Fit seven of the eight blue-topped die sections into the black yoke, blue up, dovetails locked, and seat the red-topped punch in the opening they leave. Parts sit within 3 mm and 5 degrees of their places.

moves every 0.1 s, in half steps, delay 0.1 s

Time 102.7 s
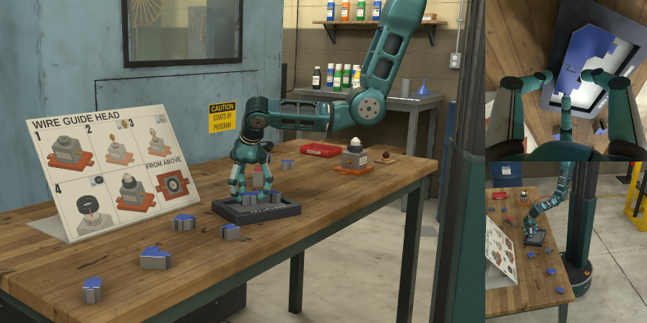C513 R507604594500600499532499405054t500465652i531518652m470518652e578541577

R502464502
R499456516502494500500
R496452534502486500500
R495460564500472500500
R492474592500460500500
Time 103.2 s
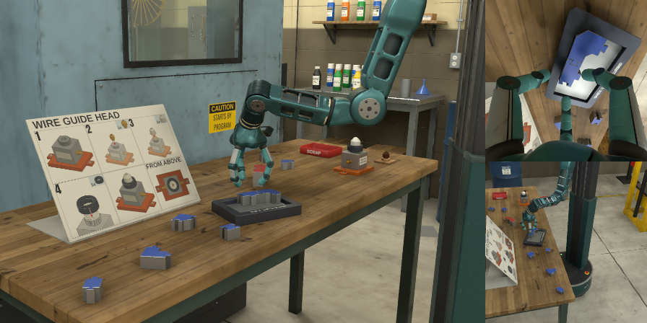C513 R506593597500600500536500407058t500462652i533519652m468519652e579541578

R491488596500458500500
R491496582502464500500
R493502562502472500500
R496502546502480500500
R496504532502486500500
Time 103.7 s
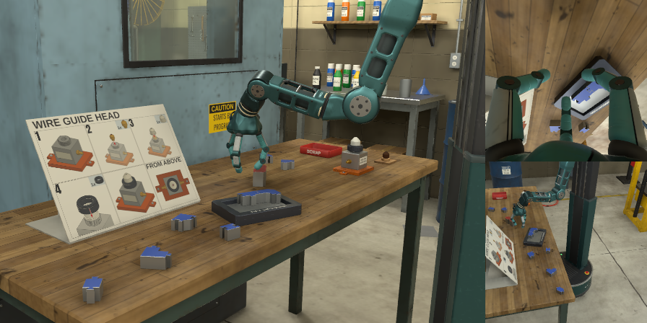C513 R504590618500600499564499423058t500462652i533519652m468519652e578541585

R498502522502490500500
R500502512500494500500
hold
R500500500
hold
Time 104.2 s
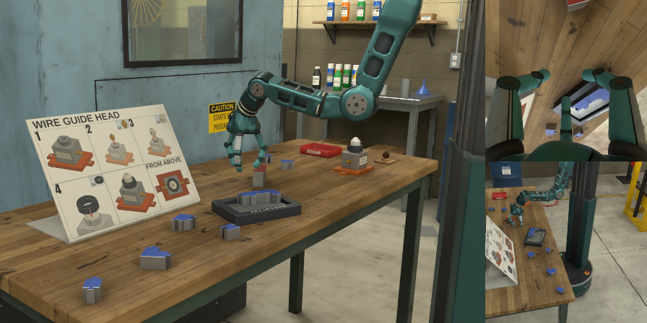C513 R504590624500600500570500429058t500462652i533519652m468519652e577540587

hold
hold
B500500503
B501500512
B502500527
R498500498 B503500541
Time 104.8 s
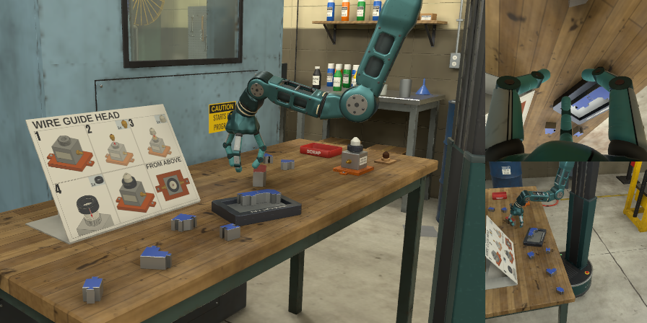C513 R502590621500600500572500430058t500462652i533519652m468519652e577540586

B504500554
B505500563
R498500498 B505500570
B505500573
B504500574
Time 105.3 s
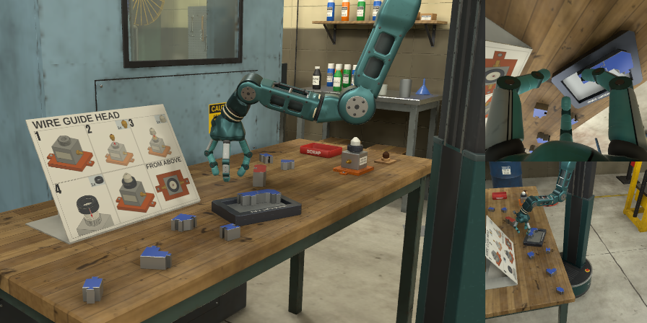C513 R492590593500600500585500448058t500462652i533519652m468519652e573540577

B504500570
B504501565
B503500555
B502500543
B501500529
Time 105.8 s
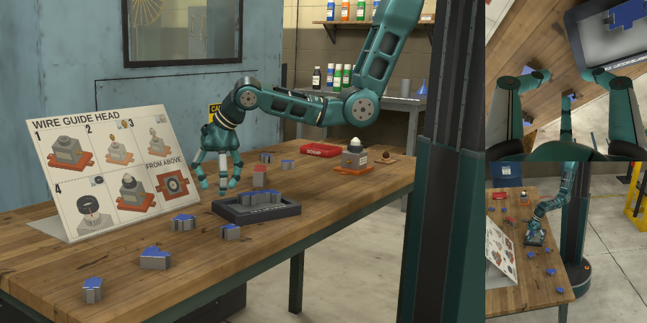C513 R489590563500600500595500469059t500462652i533519652m468519652e571540565

R501500504 B500500515
hold
hold
hold
hold
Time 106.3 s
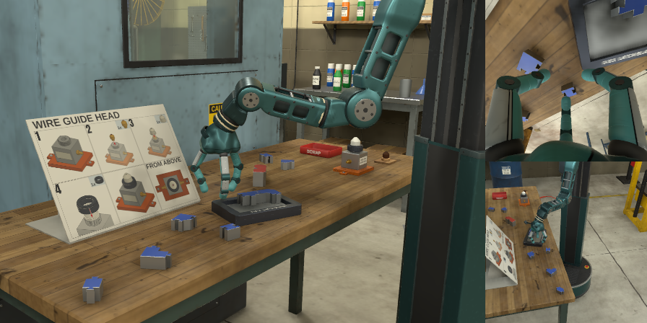C513 R489590559500600500596500473059t500462652i533519652m468519652e571540563

R488500498500498500500
R472500497500494500500
R446502496500486500500
R428506495500482500500
R424514494500482500500
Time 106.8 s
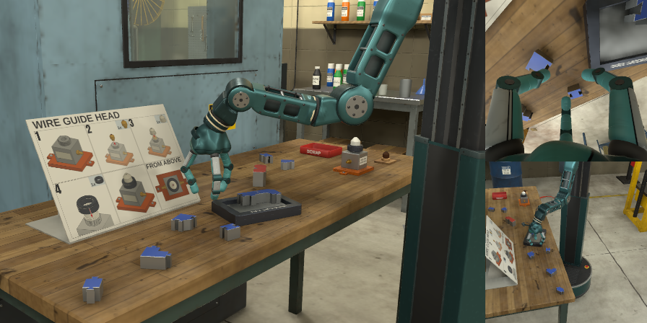C513 R482591558501600500598500479059t500462652i533519652m468519652e566538563

R432524496500484502500
R450530497500488502500
R470530497500492502500
R488526498
R496518499
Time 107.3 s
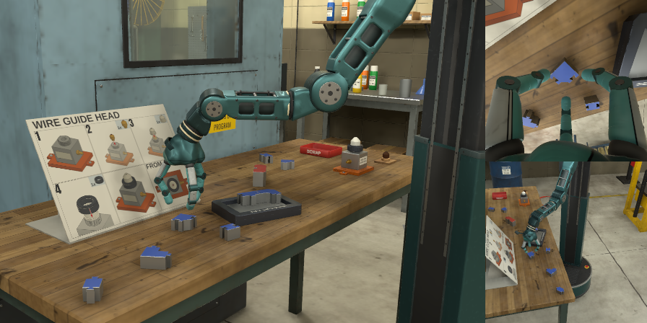C513 R468597557501600500600499490059t500462652i533519652m468519652e551531562

R498510500
R498504500
R500502500
hold
hold
R500508500t500502500i498499500m502499500
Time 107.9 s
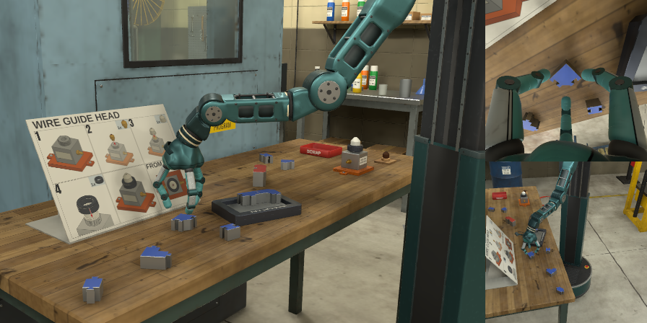C513 R468599557500600500600500490059t500462652i533519652m468519652e550530562

R500520500t500504500i496498500m504497500
R500530500t500504500
R500536500t500504500i496498500m504498500
R500532500t500504500i496498500m504498500
R502522500t500504500i496498500m504498500
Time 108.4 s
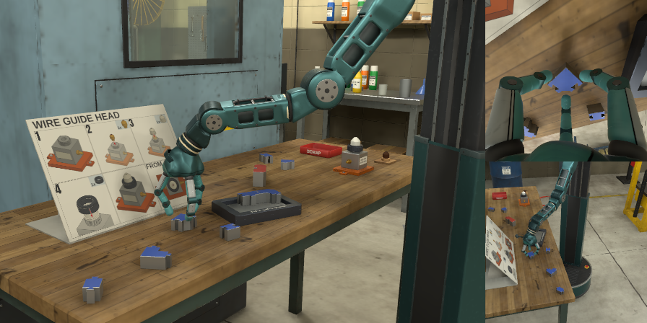C513 R468605557500600500600500490050t500466652i529517652m472516652e548529562

R500510500t500504500i496498500m504498500
Rt500504500i496498500m504498500
Rt500504500i496498500m501500500
R500500500t500504500i496498500
Rt500505498i493496497m509495496
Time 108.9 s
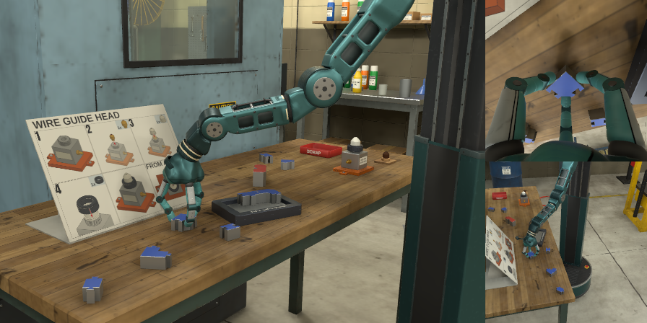C513 R468608557500600500600500490039t500472653i524514653m475515653e547528562

Rt500517492i478487488m525485487
Rt500524488i470483481m533481480
R498500500m531482481
Ri472484483
Rt500522490
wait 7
R500498498
hold
hold
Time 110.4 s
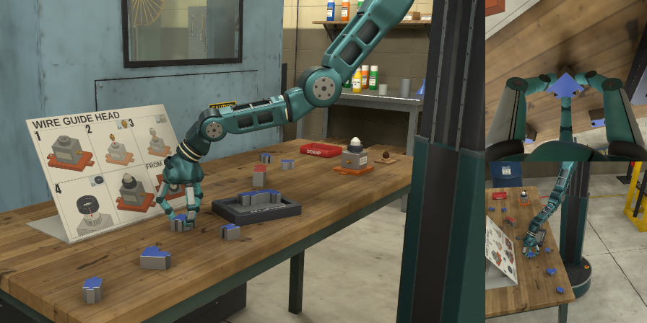C513 R468608557500600500600500490035t500474651i522513651m476514652e547528561

hold
R500492500
R500484500
R500474500i472485483
R501466504500504500500i472485483
R515454521500514500500t500525487i468483479m534480477
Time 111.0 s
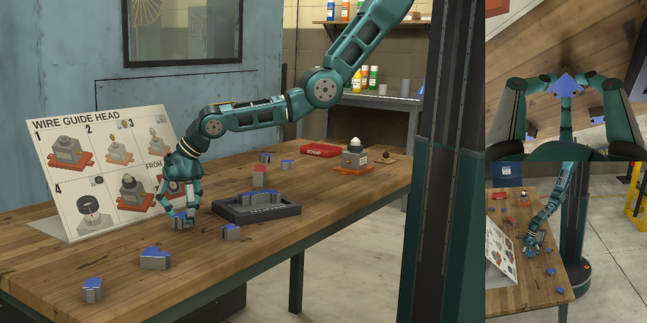C513 R467606557500600500600500490035t500474651i522513651m476514652e548529562

R529446544500526500500t500528485i465481475m538478473
R551450578500546500500t500531482i462480471m541477469
R569458604500562500500i462480471
R581470614500570500500i462480472
R583476615500572498500t500530483i462480472
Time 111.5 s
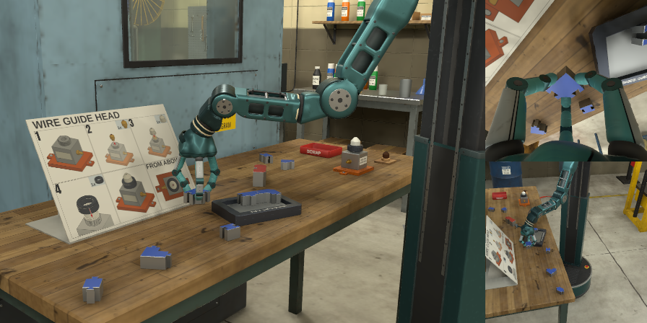C513 R477594572500600500592500460035t500475651i521512651m476514652e560536566

R587484613500572498500i462480472
R590486612502572498500i462480472
R597490607502572498500i462480472
R601492604500570498500i462480472
R606494598500570498500i462480472
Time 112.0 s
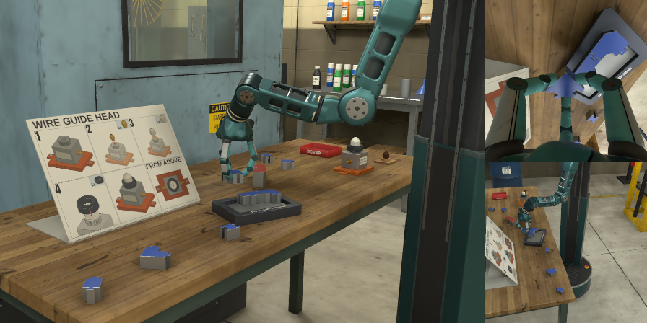C513 R500590601499600500549500413035t500475651i521512651m476514652e573541572

R611494595502570498500i462481472
R614496590502568498500i462481472
R617498584500566498500i462481472
R620498579500566498500i462481472
R623498575500564498500i462481472
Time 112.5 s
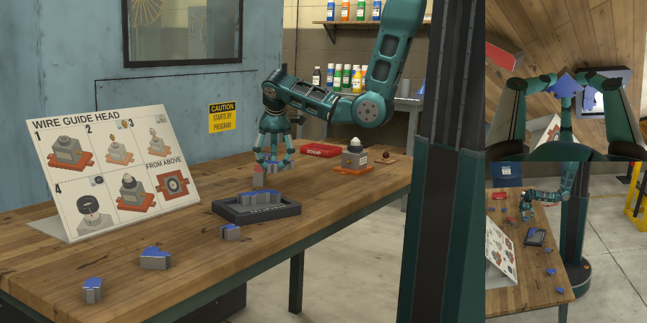C513 R529589625499600500489499401035t500475651i521512651m476514652e583543575

R625498573502564498500i462481472
R628498570502562498500i462481472
R628500566500562498500i462481472
R625500563500560498500i462481472
R608500554500550498500i462481472
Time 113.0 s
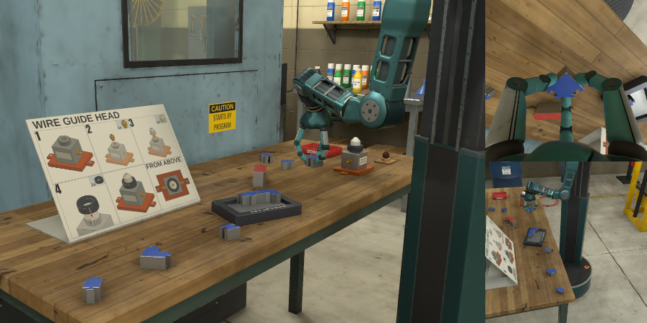C513 R561589644499600500436499423035t500475651i521512651m476514652e589543578

R590500543501540496500i461481472
R565500532501530496500i461481472
R549500523500522498500i461481472
R536500517500516498500i461482472
R525498511500512498500i461482472
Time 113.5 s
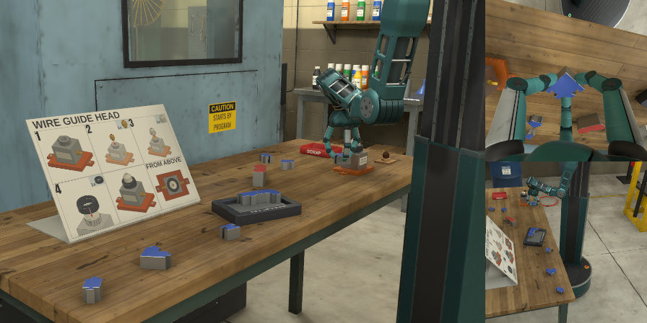C513 R583590654500600500414500449035t500475651i521512651m476514652e590542584

R513498506i461482472
Ri461482472
Ri461482472
Ri461482472
Ri461482472m541476468 B500500501
Ri461482472 B500500510
